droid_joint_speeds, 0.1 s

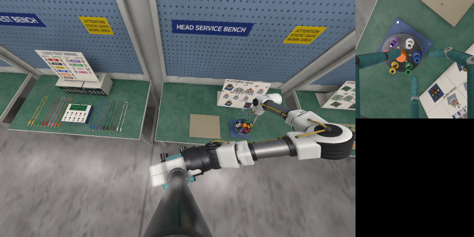R joints 19 128 -57 117 114 -48 8, 227 -664 261, 1 0 -100, 96 -27 1, 60, tips 0 -36 199, 31 19 199, -32 18 199. Torso joints 481. Base. Camera 27 -27 1180, 35 -9 -93, -26 -96 -1

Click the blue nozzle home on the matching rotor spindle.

[0.00, 0.00, 0.00, 0.00, 0.00, 0.00, 0.00, 0.66, 0.000, 0.000, 0.000, 0.000, 0.000, 0.000, 0.000, 0.000, 0.000, 0.000, 0.000, 0.000, 0.00]
